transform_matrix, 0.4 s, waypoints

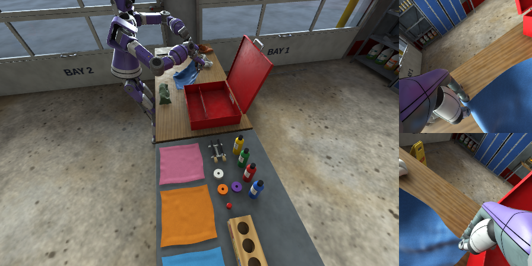R 524 -229 1007, -15 0 -99, 99 0 -15, 0, tips 15 40 125, 17 51 125, 6 45 63, -10 43 56. L 524 17 1008, -15 0 -99, -99 0 15, 0, tips 13 -43 122, 21 -51 124, 6 -45 63, -10 -43 56. Base. Camera 312 -1496 1734, 10 64 -76, 98 -18 -2
right matrix: -0.002 0.989 -0.146 0.524 1.000 0.002 -0.001 -0.229 -0.001 -0.146 -0.989 1.007; gripper: 0.000; thumb: 0.015 0.040 0.125; index: 0.017 0.051 0.125; middle: 0.006 0.045 0.063; ring: -0.010 0.043 0.056
left matrix: -0.002 -0.989 -0.146 0.524 -1.000 0.002 -0.001 0.017 0.002 0.146 -0.989 1.008; gripper: 0.000; thumb: 0.013 -0.043 0.122; index: 0.021 -0.051 0.124; middle: 0.006 -0.045 0.063; ring: -0.010 -0.043 0.056
base: 0.000 0.000 0.000

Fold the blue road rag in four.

right matrix: -0.002 0.994 -0.105 0.552 1.000 0.001 -0.004 -0.229 -0.004 -0.105 -0.994 0.997; thumb: 0.017 0.063 0.115; index: 0.021 0.029 0.116; middle: 0.006 0.044 0.063
left matrix: -0.002 -0.995 -0.100 0.552 -1.000 0.002 -0.002 0.017 0.002 0.100 -0.995 0.997; thumb: 0.017 -0.056 0.116; index: 0.020 -0.037 0.117; ring: -0.010 -0.042 0.056
